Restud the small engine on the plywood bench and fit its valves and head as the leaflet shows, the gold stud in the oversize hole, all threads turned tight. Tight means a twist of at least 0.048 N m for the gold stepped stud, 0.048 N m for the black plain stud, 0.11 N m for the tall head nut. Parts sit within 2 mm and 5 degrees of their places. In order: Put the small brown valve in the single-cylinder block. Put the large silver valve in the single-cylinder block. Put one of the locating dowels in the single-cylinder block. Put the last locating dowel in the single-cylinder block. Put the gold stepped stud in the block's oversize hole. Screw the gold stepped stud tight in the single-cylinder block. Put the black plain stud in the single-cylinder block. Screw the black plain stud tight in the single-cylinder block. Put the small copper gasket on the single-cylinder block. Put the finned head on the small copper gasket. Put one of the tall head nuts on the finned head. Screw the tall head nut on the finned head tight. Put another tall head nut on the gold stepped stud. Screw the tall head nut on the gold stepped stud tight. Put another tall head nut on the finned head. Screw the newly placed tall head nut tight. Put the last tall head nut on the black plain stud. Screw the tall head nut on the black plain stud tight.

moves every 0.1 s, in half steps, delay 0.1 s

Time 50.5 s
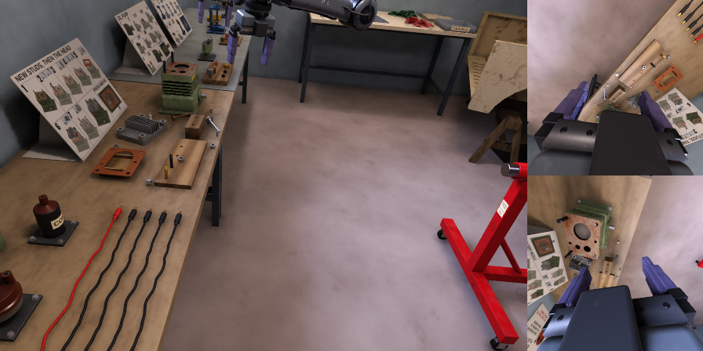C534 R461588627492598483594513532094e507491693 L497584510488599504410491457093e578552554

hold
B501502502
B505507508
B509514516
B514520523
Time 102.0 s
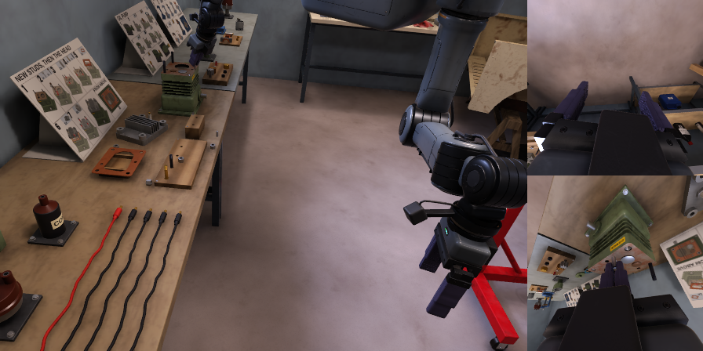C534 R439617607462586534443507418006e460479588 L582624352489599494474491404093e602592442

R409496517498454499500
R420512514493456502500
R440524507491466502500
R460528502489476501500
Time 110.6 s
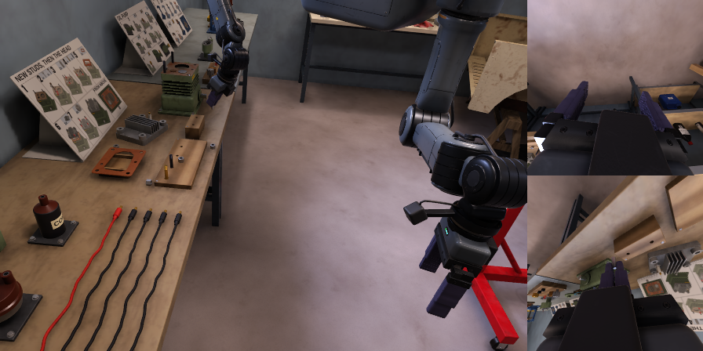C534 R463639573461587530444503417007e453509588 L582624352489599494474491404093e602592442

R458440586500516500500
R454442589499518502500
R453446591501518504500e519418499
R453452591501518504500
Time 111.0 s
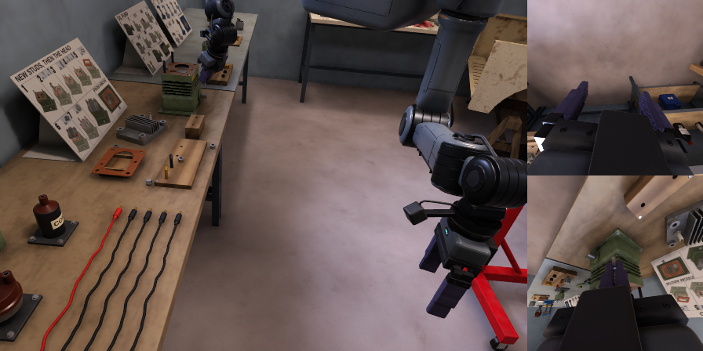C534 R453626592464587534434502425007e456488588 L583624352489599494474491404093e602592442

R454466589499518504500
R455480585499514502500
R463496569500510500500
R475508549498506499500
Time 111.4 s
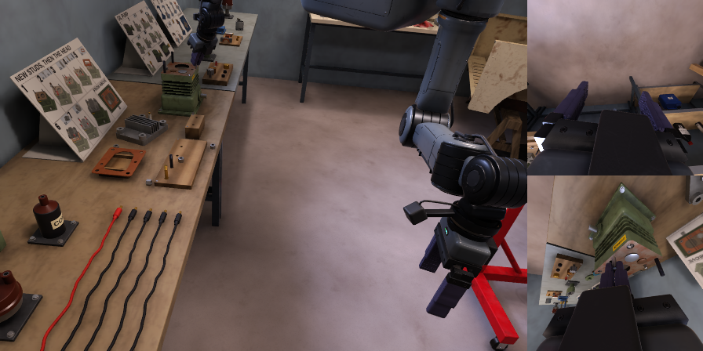C534 R443619612467586538425500434007e458481587 L582624352489599494474491404093e602592442

R485516527
R493516513
hold
hold
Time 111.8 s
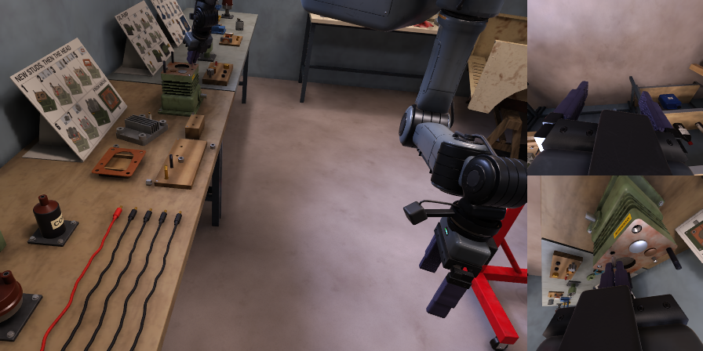C534 R440622617468587538424500435007e457484588 L583624352489599493474491404093e602592442

R500500500
hold
hold
R500504500
R502508501
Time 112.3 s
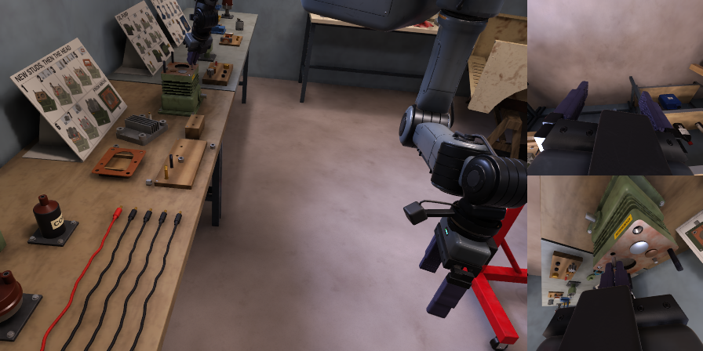C534 R440623617468587538424500435007e457485588 L583624352489599494474491404093e602592442

R502510501
R500510500
R500510500
R500510500
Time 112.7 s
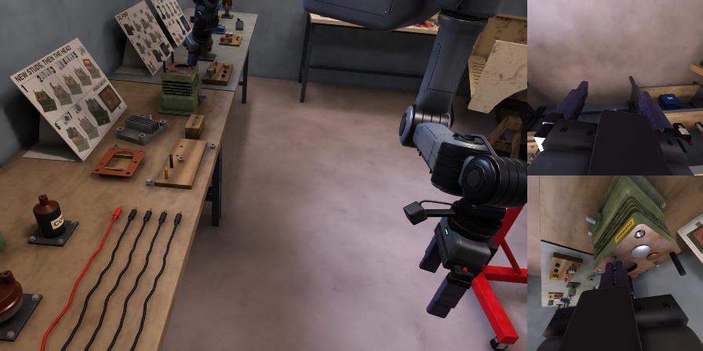C534 R440625617468587538424500435007e457487588 L583624352489599493474491404093e602592442

R500512500
R500512500
R500508500
R500504500
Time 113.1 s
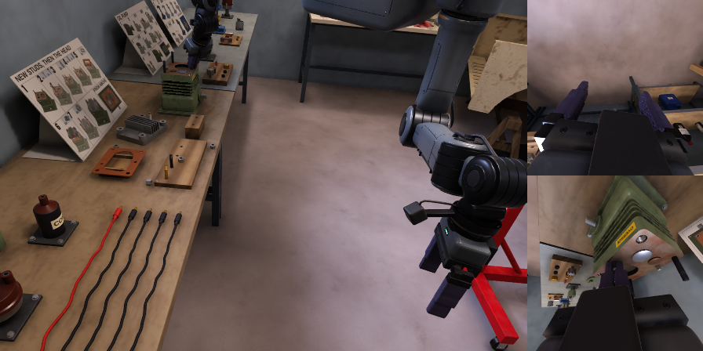C534 R440627617468587538424500435007e456489589 L583624352489599493474491404093e602592442

hold
hold
R500502500500500500510
R500502500500500500508
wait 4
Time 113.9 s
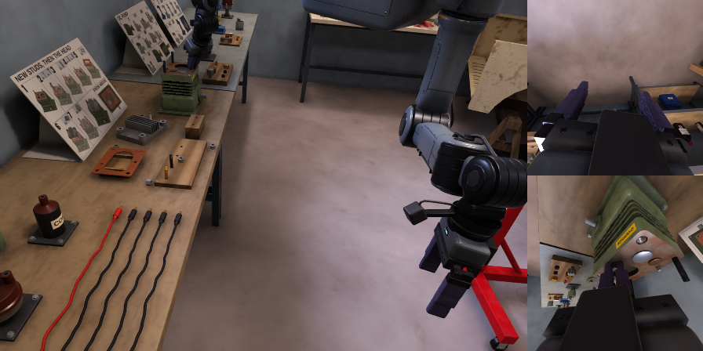C534 R440628617468587538424500435015e456490589 L583624352489599494474491404093e602592442

hold
hold
R500492500
R499484498
R497478487
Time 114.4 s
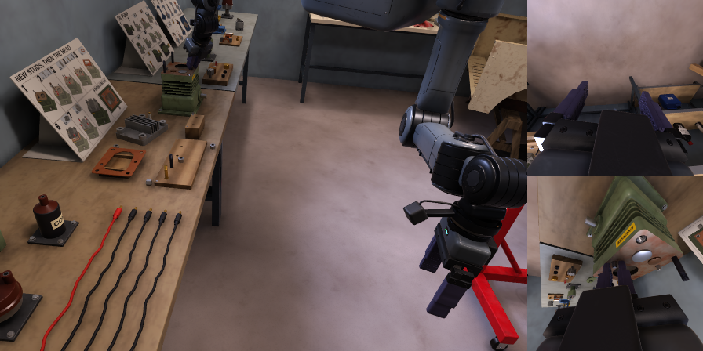C534 R440626617468587538424500435015e456488588 L583624352489599493474491404093e602592442

R494474469499500502515
R488472443500496506500
R489476418498492506500
R488486397497484503500
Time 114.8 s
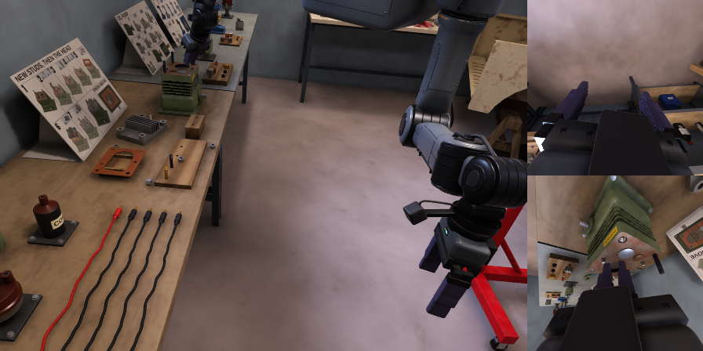C534 R438620605464586536426497433021e458482588 L583624352489599493474491404093e602592442

R485496384500474500500
R487502379501466498500
R489506377501460496500
R491510378503456495500
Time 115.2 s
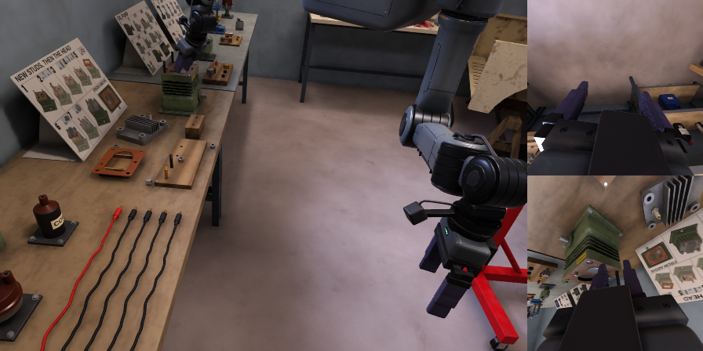C534 R435620578457586527445498416030e457485588 L583624352489599493474491404093e602592442

R491512378504452493500
R493514378504450493500
R493514378505450497500
R494516376504450499500
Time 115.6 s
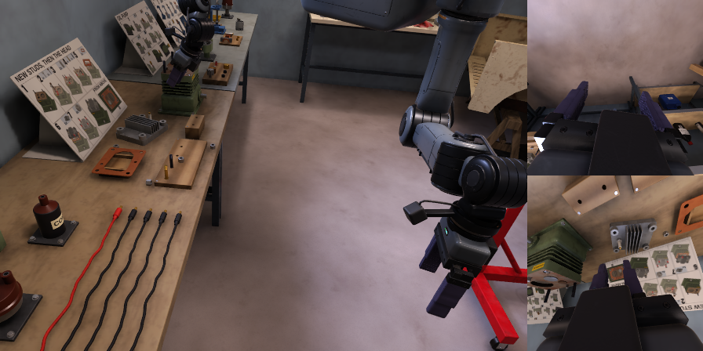C534 R433623551453587513480504402030e453496587 L582624352489599493474491404093e602592442

R496518377504450499500
R497520377502450499500
R499522378503452497500
R501526380503454495500
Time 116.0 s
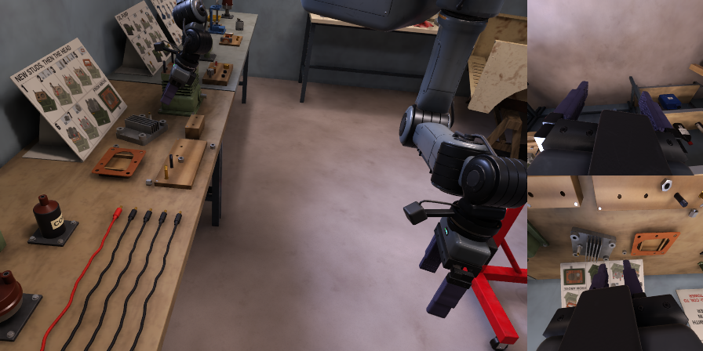C534 R433627523453588497519507402030e450513585 L583624352489599493474491404093e602592442

R505530379505456491500
R510536383505460481500e483590448
R515540388507466473500e480588428
R519546395511474466500
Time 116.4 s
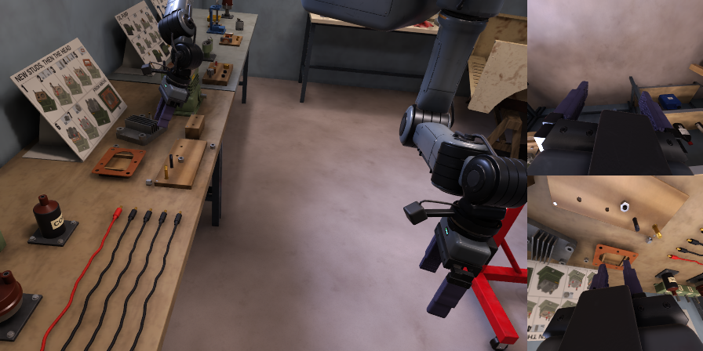C534 R435635497468594488549506413030e447533573 L583624352489599493474491404093e602592442

R525554407515482460500
R527556429516490463500
R525552447514496471500
R518542470511498480500
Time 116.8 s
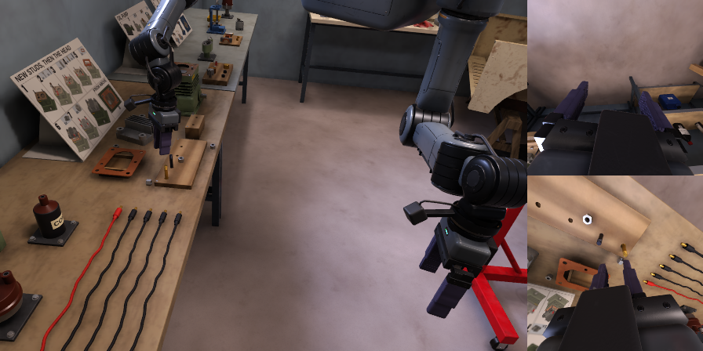C534 R441647480495600497558500418030e445551551 L583624352489599493474491404093e602592442

R512528487507500489500
R505514495
hold
R500500500500500500500
